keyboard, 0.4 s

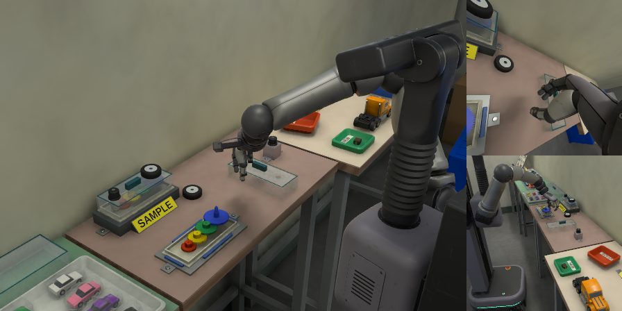R 27 619 1025, 0 100 -1, -18 1 98, 26, tips 13 20 104, 20 59 105, 5 58 105, -8 34 56. Base. Camera 712, 1 49 87, 100 -1 0

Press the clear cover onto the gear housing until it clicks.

> d23 f3 w43 e16
